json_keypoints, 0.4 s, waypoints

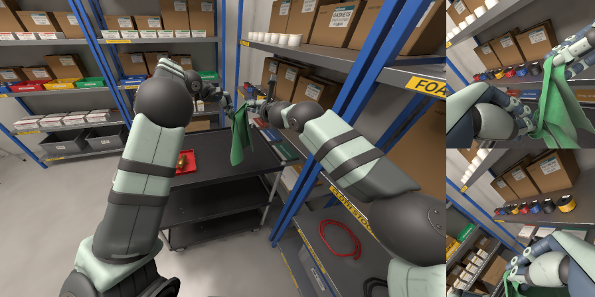R 640 245 1210, 23 96 -14, 90 -27 -33, 0, tips 13 35 106, 20 42 105, 3 39 106, -11 38 102. L 623 316 1160, 19 -40 -90, -98 -8 -17, 0, tips 16 -36 105, 21 -44 106, 3 -37 105, -11 -38 102. Head 32 39. Camera 128 47 1430, 66 41 -63, 52 -85 0
{"right": {"points": [611.8, 129.9, 1226.2, 630.9, 248.1, 1213.3, 649.0, 242.8, 1206.6], "thumb": [12.5, 35.3, 105.6], "index": [19.5, 41.9, 105.5], "middle": [3.3, 38.9, 105.6], "ring": [-10.6, 37.9, 102.3]}, "left": {"points": [599.9, 364.1, 1268.2, 613.1, 315.6, 1158.7, 632.7, 317.3, 1162.2], "thumb": [15.5, -35.7, 105.1], "index": [21.4, -43.9, 106.1], "middle": [2.8, -36.8, 105.0], "ring": [-10.8, -38.4, 102.4]}, "head": [0.551, 0.680]}

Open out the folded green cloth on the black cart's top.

{"right": {"points": [613.1, 128.5, 1230.8, 633.1, 246.4, 1216.9, 651.1, 240.8, 1210.1], "thumb": [15.5, 60.7, 95.0], "index": [15.5, 26.8, 98.7], "middle": [4.1, 32.4, 102.1], "ring": [-10.5, 38.6, 102.3]}, "left": {"points": [601.1, 363.9, 1265.6, 614.7, 313.7, 1157.0, 634.3, 315.3, 1160.5], "thumb": [14.9, -57.6, 95.1], "index": [16.7, -29.6, 100.0], "middle": [3.8, -31.4, 101.7], "ring": [-10.7, -38.6, 102.3]}}
